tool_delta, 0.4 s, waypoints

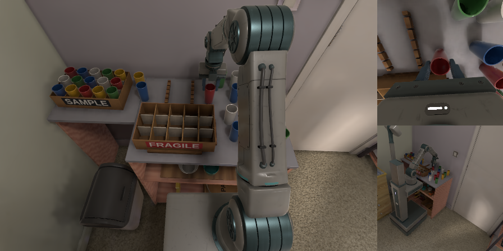R 99 592 637, 0 100 1, 100 0 -4, 47. Base. Head 0 54. Camera 685, 0 81 58, 100 0 0

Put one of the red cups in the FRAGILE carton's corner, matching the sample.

R496492427500500500494 B500500500
